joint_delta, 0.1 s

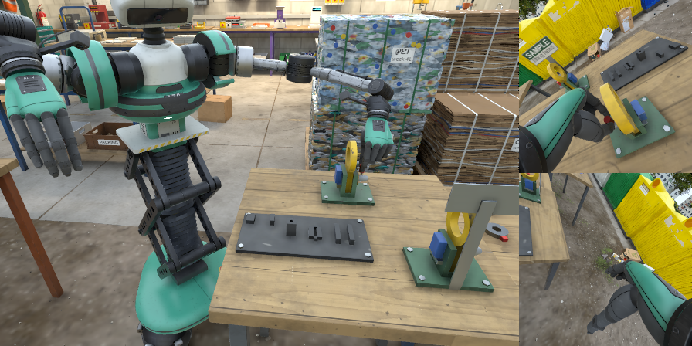R joints 7 105 18 115 94 -69 31, 460 -356 302, 0 0 -100, 100 0 0, 96, tips 15 -12 123, 21 106 124, 4 106 125, -13 107 122, -28 104 102. L joints 84 55 -79 60 115 -64 -45, 602 338 103, -8 -11 -99, -71 70 -2, 3, tips 17 -35 125, 17 -60 126, 7 -45 63, -10 -43 56, -22 -42 51. Torso joints 279. Base. Camera 1065 -398 537, -69 53 -49, 62 79 -1

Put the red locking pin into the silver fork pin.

R501499500500500500500500 L490497502496501508493497t501485495i502515495m500501501r500500500l501501501 B500500500
